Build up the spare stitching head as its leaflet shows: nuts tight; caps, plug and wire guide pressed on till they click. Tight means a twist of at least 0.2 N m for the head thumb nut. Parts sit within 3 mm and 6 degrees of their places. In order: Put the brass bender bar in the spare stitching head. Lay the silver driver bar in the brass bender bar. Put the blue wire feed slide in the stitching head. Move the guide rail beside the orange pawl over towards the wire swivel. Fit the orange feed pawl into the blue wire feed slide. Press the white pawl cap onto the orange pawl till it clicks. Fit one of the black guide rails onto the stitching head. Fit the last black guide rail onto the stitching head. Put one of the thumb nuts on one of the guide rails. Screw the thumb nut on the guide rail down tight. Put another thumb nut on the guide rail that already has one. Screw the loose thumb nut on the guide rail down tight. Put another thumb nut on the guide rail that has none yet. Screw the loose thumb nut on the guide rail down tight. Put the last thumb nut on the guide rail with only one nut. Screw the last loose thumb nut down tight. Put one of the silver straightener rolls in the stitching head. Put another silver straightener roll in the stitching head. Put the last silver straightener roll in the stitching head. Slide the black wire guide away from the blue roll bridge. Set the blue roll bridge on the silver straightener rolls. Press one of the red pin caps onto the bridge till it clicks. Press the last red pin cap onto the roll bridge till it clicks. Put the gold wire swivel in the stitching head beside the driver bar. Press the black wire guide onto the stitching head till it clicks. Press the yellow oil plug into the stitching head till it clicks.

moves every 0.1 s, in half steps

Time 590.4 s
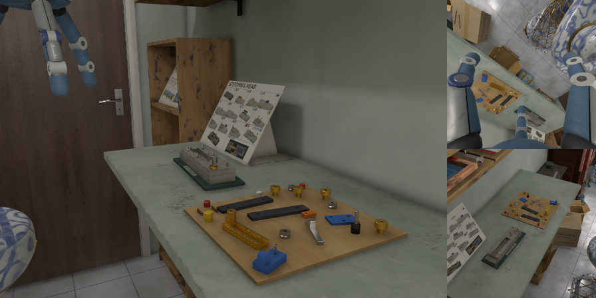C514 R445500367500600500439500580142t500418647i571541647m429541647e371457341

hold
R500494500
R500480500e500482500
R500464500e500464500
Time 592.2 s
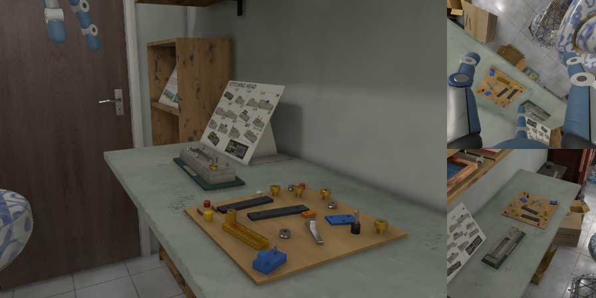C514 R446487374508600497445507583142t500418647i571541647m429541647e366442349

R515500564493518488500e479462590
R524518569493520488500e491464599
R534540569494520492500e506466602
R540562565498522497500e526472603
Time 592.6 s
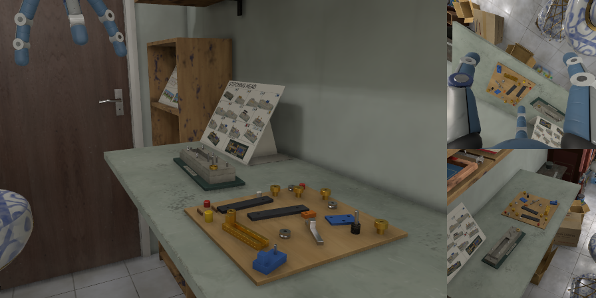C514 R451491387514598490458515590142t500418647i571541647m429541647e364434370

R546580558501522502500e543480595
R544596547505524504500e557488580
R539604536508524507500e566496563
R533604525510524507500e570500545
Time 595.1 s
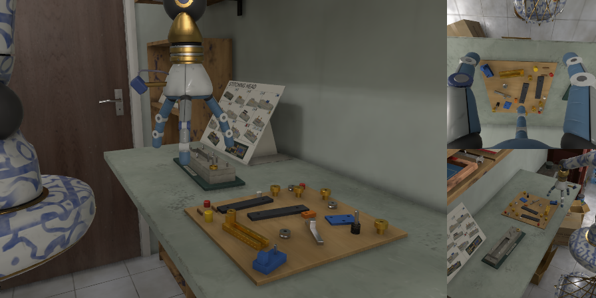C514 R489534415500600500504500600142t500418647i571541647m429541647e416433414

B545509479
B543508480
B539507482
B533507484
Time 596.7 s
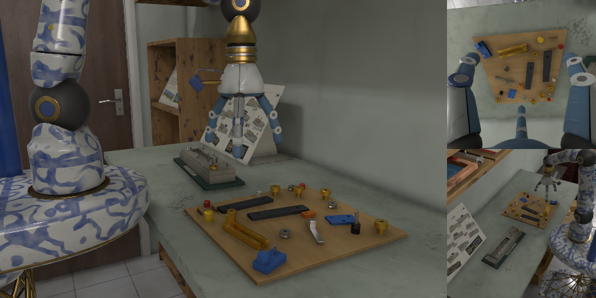C514 R511534424500600500515500599142t500419647i570541647m430541647e438433430

R497510500500504500500t500512500i490494500m510494500
R497512500500506500500t500511500i490494500m510494500
R497516500500508500500t500509500i491495500m509495500
R496518501500510500500t500506500i491495500m509495500
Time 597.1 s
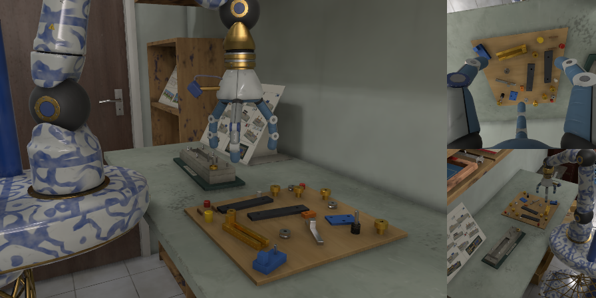C514 R511537424500600500519500598119t500432647i558534647m442534647e439433430

R496520501500514500500t500505500i491495500m509495500
R494522499500516500500t500505500i491495500m509495500
R494524499500520500500t500506500i491494500m509494500
R494526499500522500500t500508500i491494500m509494500
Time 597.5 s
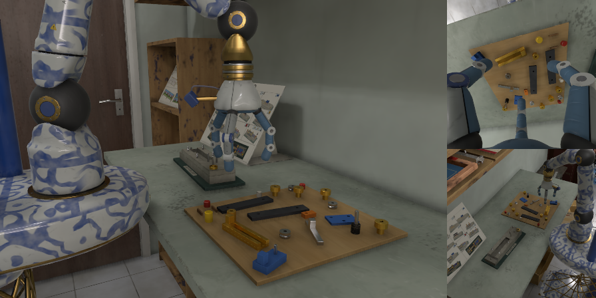C514 R510542424500600499532501595097t500439647i547527647m453527647e441433430

R496528501502524499500t500508500i490494500m510494500
R493530500502526499500t500508500i490494500m510494500
R493530500500526500500t500508500i490494500m510494500
R493530500501526502500t500508500i489494500m511494500
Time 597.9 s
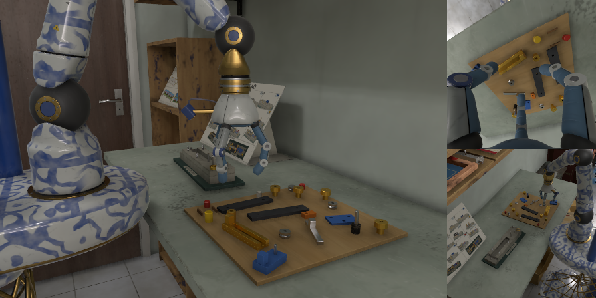C514 R508549424500600500549500587073t500449647i536521647m464521647e444434430

R496530501501526502500t500508500i489494500m511494500
R494528499500526500500t500511500i489494500m511494500
R493528500500526500500t500512500i489494500m511494500
R493528500500524500500t500513499i495497499m505497499
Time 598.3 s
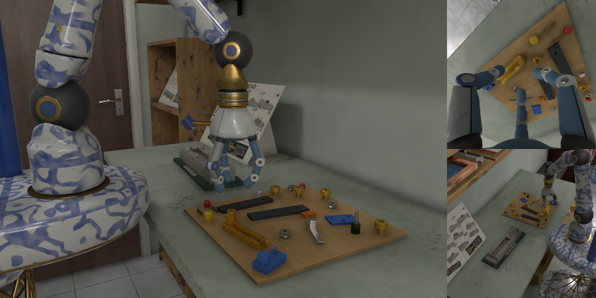C514 R507555424499600500565501576046t500462647i524514647m476514647e448435430

R496526501500522500500t500513499i495497499m505497499
R496524501500520500500t500513500
R496522501500516500500t500502499i494497498m506497498
R496520501500514500500t500509496i483490493m517490493
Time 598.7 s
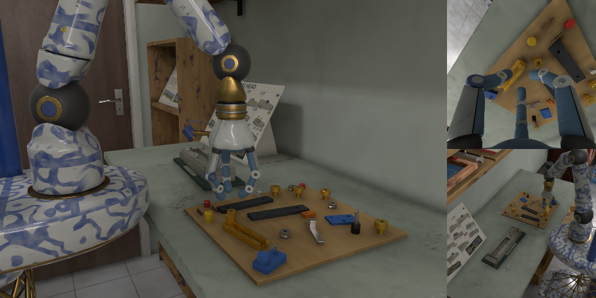C514 R506560424499600500575501566031t500473646i519511646m481511646e451437430

R497516500500510500500t500503500i500500501m500500501
R497514500500508500500t500510498i493496497m507496497
R497512500500508500500t500496503i508505504m492505504
R497510500502506499500t500499501i502501501m498501501
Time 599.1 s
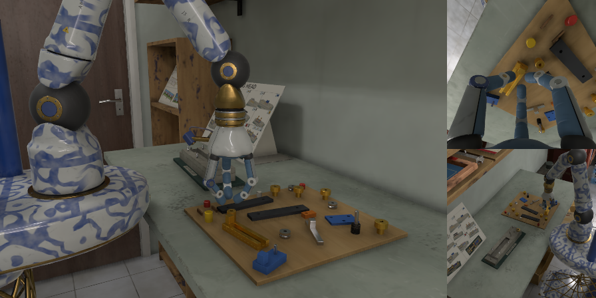C514 R505563424499600500579501561021t500478646i515509645m485509645e453437430

R497508500502504499500i507504503m493504503
R498508501500504500500i504502501m496502501
R500506500
R500506500500502500500
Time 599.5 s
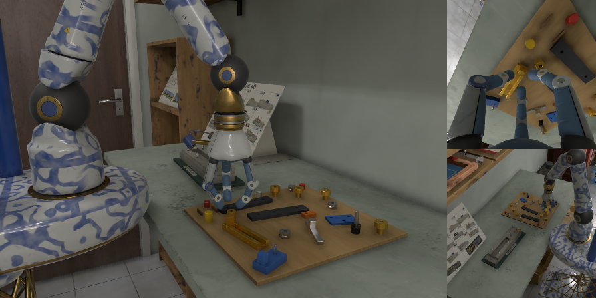C514 R505565424499600501581501559029t500477646i520511647m480511647e454438430

hold
R500504500
hold
R500502500
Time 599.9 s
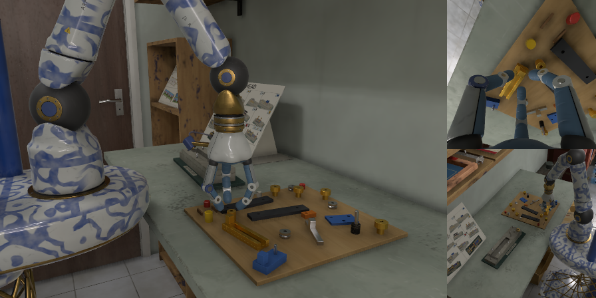C514 R505566424499600501581500559030t500477646i520511647m480511647e455438430

R500502500
hold
R500502500
hold
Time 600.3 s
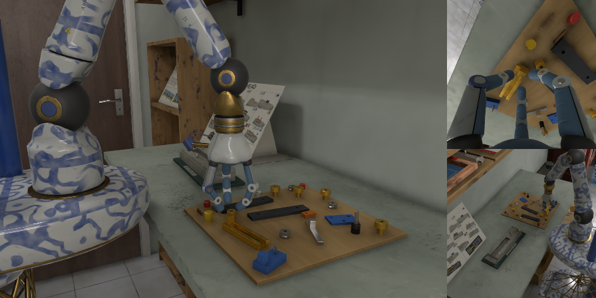C514 R505566424499600501581500559030t500477646i520511647m480511647e455438430

hold
hold
R499508498
R500516497
R500524497
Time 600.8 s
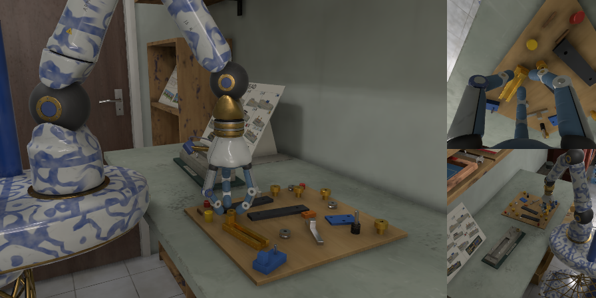C514 R505568423499600501581500559030t500477646i520511647m480511647e457439430

R500526500
R500522500
R500516500t500502500i498499500m502499500
R500510500499502498500t500504500i496498500m504498500
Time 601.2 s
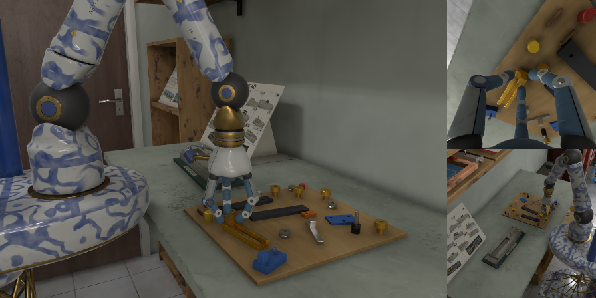C514 R505573423499600501581501559028t500478646i519511647m481511647e461441430

R500506500
R500504500500500500500t500504500i496498500m504498500
Rt500504500i496497500m504497500
Rt500504500i496497500m504497500
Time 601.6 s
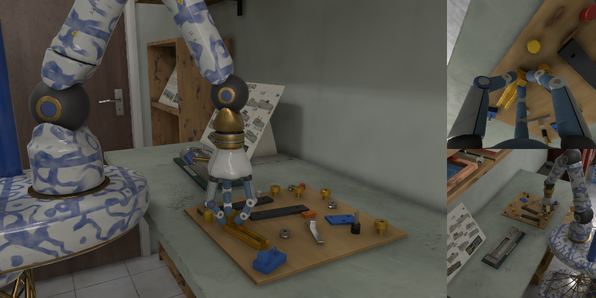C514 R505574423499600500581500558018t500483646i515508647m485508647e462441430

Rt500504500i496497500m504497500
Rt500504500i499500500m505498500
Rt500504501m501500500
Rt500504500
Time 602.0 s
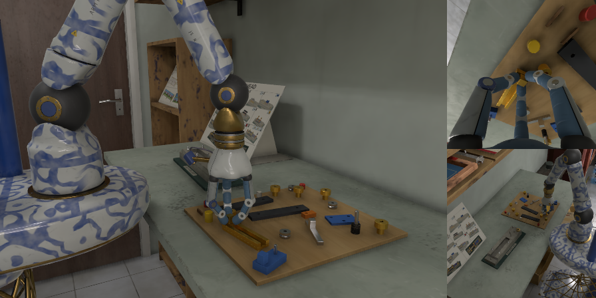C514 R505574423499600500581500558013t500487647i514508647m487507647e462441430

Rt500502498i494497497m506497497
Rt500508495i485492492m515492492
Rt500511493i481489489m519489489
R500496500i483491490m518491489
R499488498m517492490
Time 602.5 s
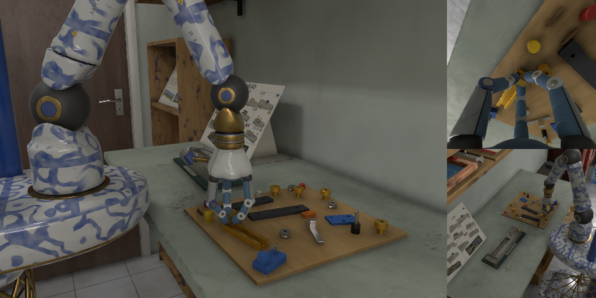C514 R505574423499600500581500558009t500489645i512506646m489505646e462441430

R498478501500498500500
R498460504500492500500
R498442514500482500500i484493491
R492434540499464498500t500512494i482492490m520491488
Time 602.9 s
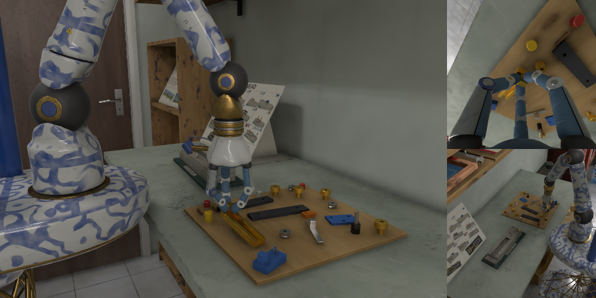C514 R505566425499600501577500564008t500489645i512506646m488504647e455438430

R489436570499448498500t500513493i480491488m524491485
R486454592500436500500t500514492i478489486m526490483
R484472603500428500500m527491482
R482484607500422500500i479488486
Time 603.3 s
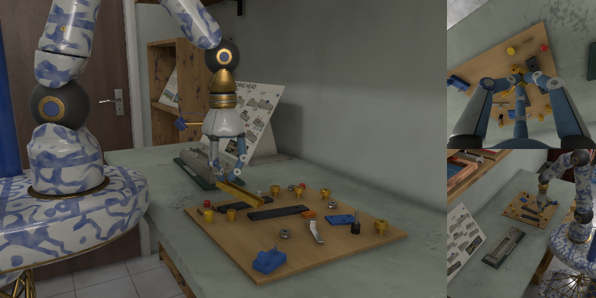C514 R502556443500600500542500591007t500491645i511507646m488504647e445435434

R482486607500418497500
R482486607500414497500
R484486609500412497500
R484488609500410500500m527492482
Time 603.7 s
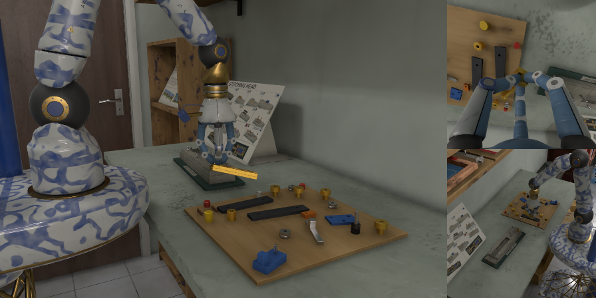C514 R498553466501600500481500598007t500491645i511507646m488504647e444435438

R484488609500410500500
R482486607500410497500
R481486609500410497500m528493482
R481486609500410497500
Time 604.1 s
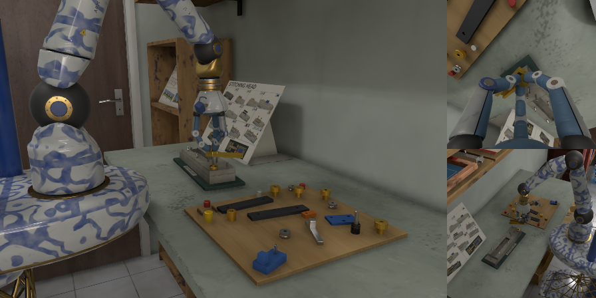C514 R494551489501600500424501565007t500491644i512506646m488504647e448437444

R484486609502414499500
R484484609502418499500
R484486609500420497500t500511494i476490486
R482488607500424497500i475492486m527490482
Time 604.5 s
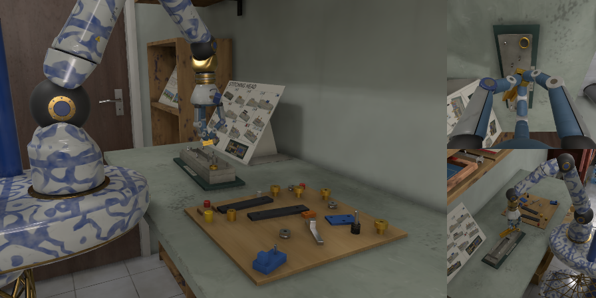C514 R490548512502600500400502508006t500492644i514503646m490508647e455441452

R484492606500432497500i474494485m525488481
R484504596502442499500i473497485m524486482
R487520579502454499500
R492528546502470499500t500508495i472500485m522483482
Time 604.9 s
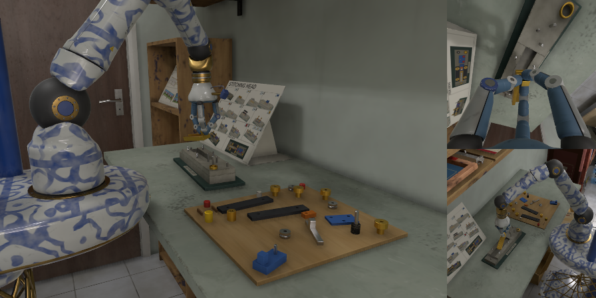C514 R487550533502600500407502464006t500494643i514501646m492510646e462449463

R497530517502484499500
R501522502i471501484m522483482
R499514498503498500500
Rt500508496i471502485m521483483
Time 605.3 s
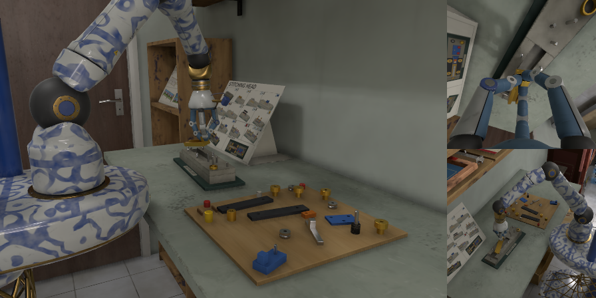C514 R487555535503600501410503457005t500493644i513501646m491508646e464452466

hold
R502498499
Rt500508496i472501485m524486482
Rt500505496i474495484m530491479
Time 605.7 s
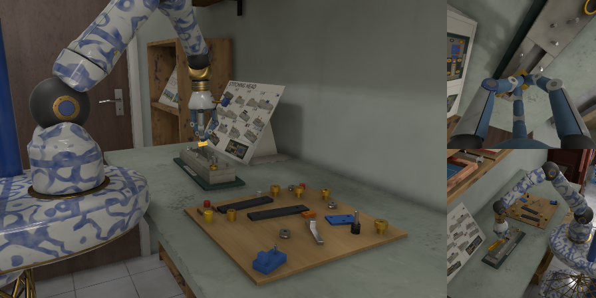C514 R487555535503600501410503457003t500497642i506511645m488497645e464452466

Rt500502499i478488485m530498482
R500500500501504502500t500507496i486478487m523499488
R497506500501508504500i490477489
R496510501502510509500
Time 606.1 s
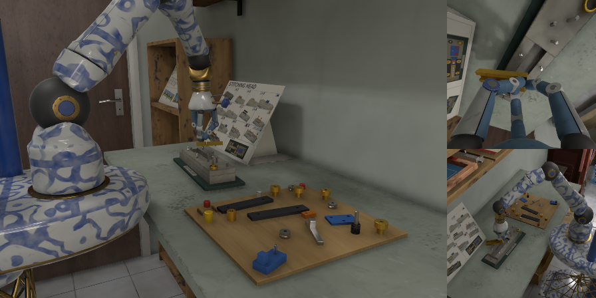C514 R486556535501600501409502459001t500500640i500513643m492489641e465452466

R496510501502512509500t500506497i487481488m520505492
R497514500500510507500i492484491m518503492
R497514500t500489508i511495506m499514507
R500510500t500493507i509492505m502512506
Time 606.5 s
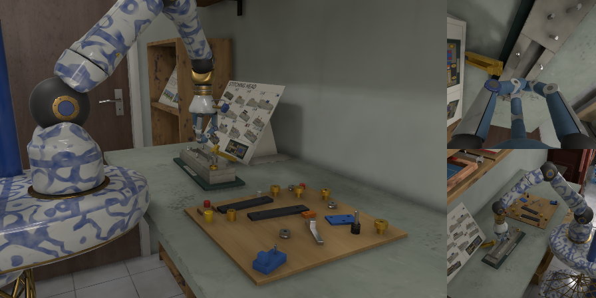C514 R486559535496600502406497465001t500502640i497511642m494489641e467454467

R499504498i507491504
Rt500497502i500489498m508511500
R497500500t500504498i490483491m517505494
Rt500498501i499488497m509510500
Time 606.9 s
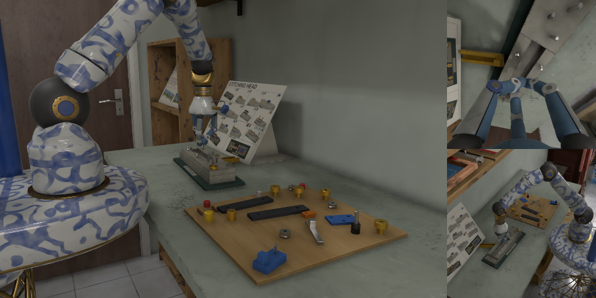C514 R485560535496600502406497465000t500501643i499511646m493489643e467454467

R503500500t500495502i500495499m503507501
R509502506t500485504i508500501m495511503
R516504511498502501500t500471504i521508502m482519504
R523508518498504501500t500468504i527512501m473524504
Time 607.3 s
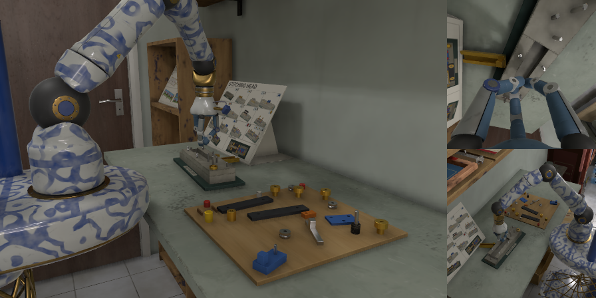C514 R487560536496600501406497466008t500492644i504512646m486493645e468456468

R532510523498504501500t500470502i528509501m478520502
R540514530498506504500i519504500m487516500
R546516536498508504500
R546518536497508502500i504499500
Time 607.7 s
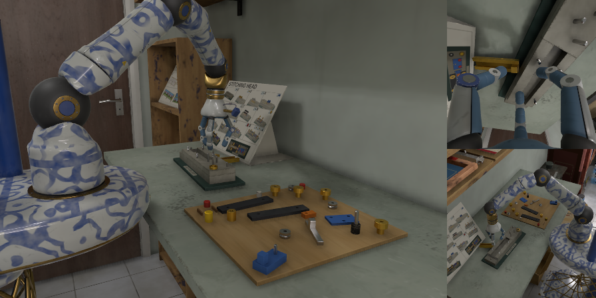C514 R495563542494600500405494470058t500463646i531520647m467517647e473464474

R544516532498508501500m500502500
R535516527498506501500
R528516521t500501501m501500500
R521514515500502500500
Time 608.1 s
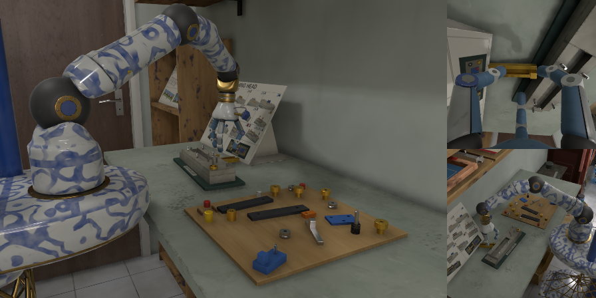C514 R503567548492600498404492474059t500462646i532519647m467519647e476474480

R513512508
R506510505
R501510502
R500506500
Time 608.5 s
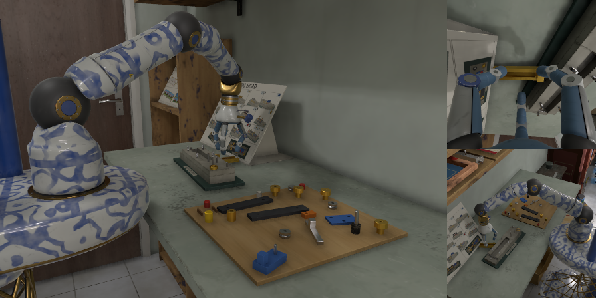C514 R505569550492600498404492475058t500463647i532519647m468519647e477477481

R500504500
R500502500
hold
hold
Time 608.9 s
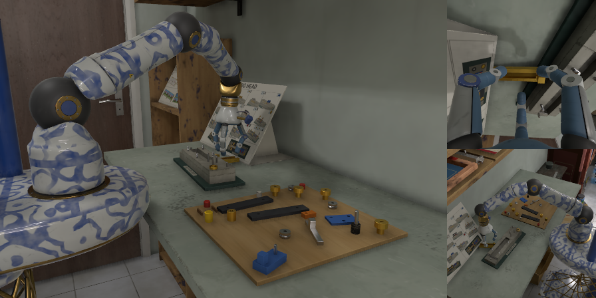C514 R505570550492600498404492475058t500463647i532519647m468519647e477478481

R500514500498498501500
R501528502497496502500
R501534502497498502500
R500530500
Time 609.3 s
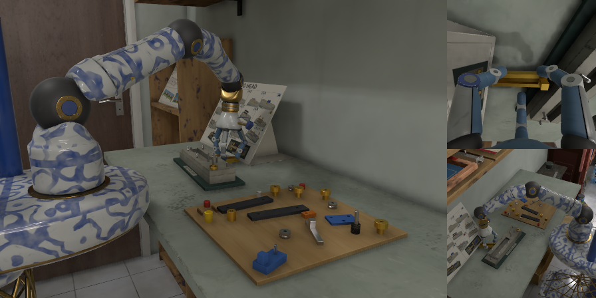C514 R505576550491599496404490473058t500463647i532519647m468519647e478482483

R500522500
R500516500
R500512500
R500508500
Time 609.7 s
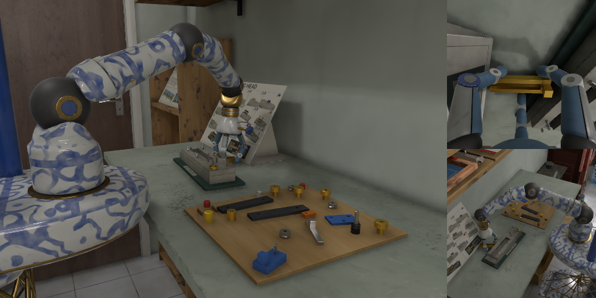C514 R505579550491599496404490473058t500463647i532519647m468519647e478484484

hold
hold
Rt500504500i497498500m503498500
Rt500506500i495497500m505497500
Rt500506500
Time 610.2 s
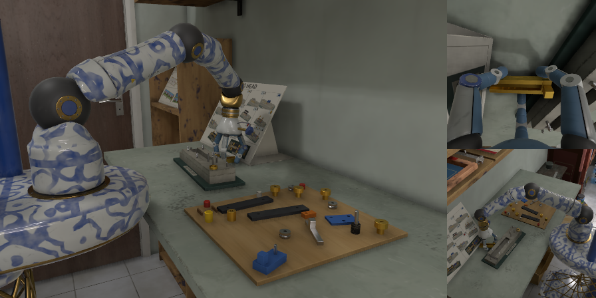C514 R505579550491600496404490473053t500466647i530518647m470517647e478484484

Rt500506500i495497500m505497500
Rt500506500i495497500m505497500
Rt500506500i495497500m505497500
Rt500506500i495497500m501500500
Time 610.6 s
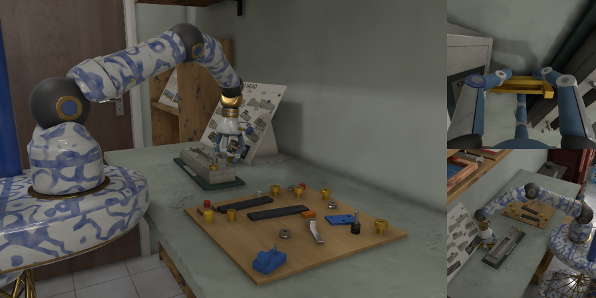C514 R505579550491600496404490473041t500473647i525515647m474515647e478484484

Rt500507499i494497499
Rt500507499i499499499
Rt500504498i496498498m506496498
Rt500506497i490495496m514492495
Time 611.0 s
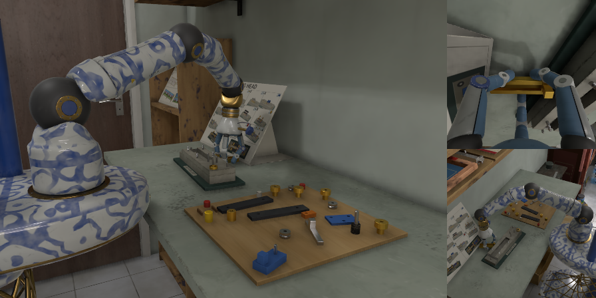C514 R505579550491600496404490473036t500478647i522512646m473516647e478484484

Rt500511495i484492493m520488491
Ri486494494m518489492
Rt500508497i492500498m516490494
Ri495504499m514491494
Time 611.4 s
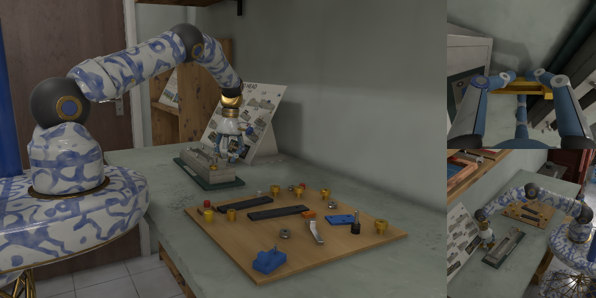C514 R505579550491599496404490473029t500480646i516506644m474515647e478484484

Ri495505499m514490494
Ri494505499m515489494
Ri493505499m516488493
hold
Rt500506498i493505499m515488494
hold
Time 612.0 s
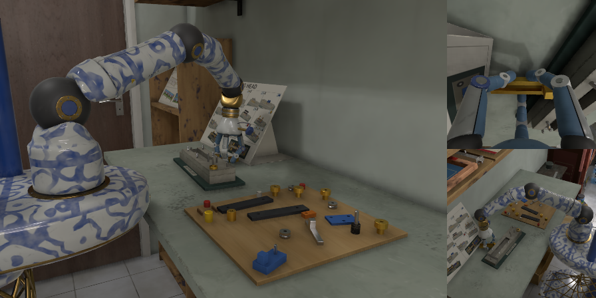C514 R505579550491599496404490473030t500480646i517508645m474516647e478484484

hold
R500496500502496499500i492505498m516487492
R500494500502492496500t499507497i490505498m518485491
R500490500504488495500t499509496i489504497
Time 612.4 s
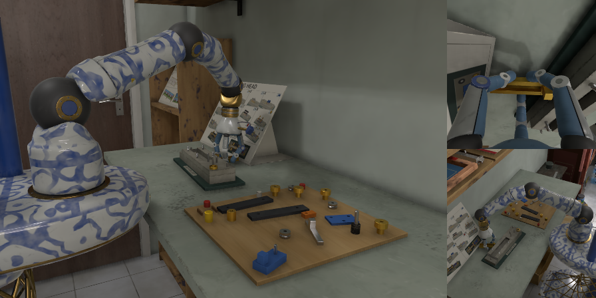C514 R505579550493600497405492469029t500480646i516509645m473515647e478483484

R500488500506484495500t500510495i489494494m520489491
R502486499510478493500
R502486499511476492500
R500484500511476492500
